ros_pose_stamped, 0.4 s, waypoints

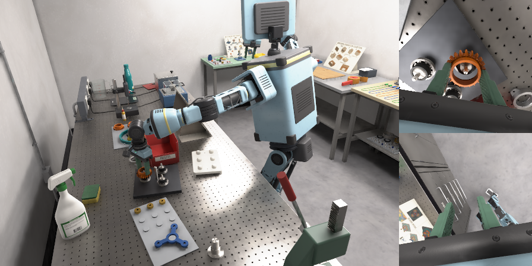R 367 -250 365, 19 -1 -98, -69 -72 -12, 41. L 215 830 82, 1 0 -100, 100 -2 1, 51. Base. Camera -755 1453 833, 62 -64 -46, -74 -67 -5
right_pose: {position: {x: 0.3671, y: -0.2499, z: 0.3655}, orientation: {x: -0.922, y: 0.376, z: -0.089, w: 0.029}}
right_gripper: {position: 0.0413}
left_pose: {position: {x: 0.2150, y: 0.8305, z: 0.0819}, orientation: {x: 0.713, y: 0.701, z: 0.002, w: 0.005}}
left_gripper: {position: 0.0506}
base: {forward: 0.0000, left: 0.0000, turn_left: 0.000}

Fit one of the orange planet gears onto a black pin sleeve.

right_pose: {position: {x: 0.3672, y: -0.2501, z: 0.3654}, orientation: {x: -0.922, y: 0.376, z: -0.089, w: 0.029}}
left_pose: {position: {x: 0.2151, y: 0.8301, z: 0.0564}, orientation: {x: 0.713, y: 0.701, z: 0.002, w: 0.005}}
left_gripper: {position: 0.0407}
base: {forward: 0.0002, left: -0.0001, turn_left: 0.000}
